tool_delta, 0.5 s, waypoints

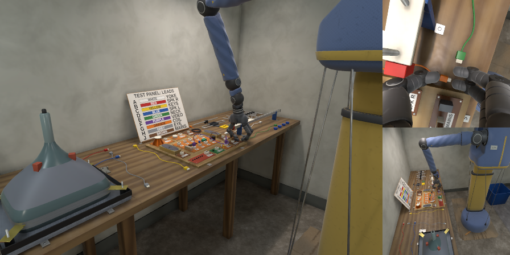R 306 501 1411, 15 98 13, 85 -6 -53, 25, tips 0 -25 159, 15 23 160, -15 23 160. Base. Camera 1232, 0 29 96, 100 0 0

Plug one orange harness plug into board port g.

R506502431500500499506t500497500i500503500m500503500 B500500500
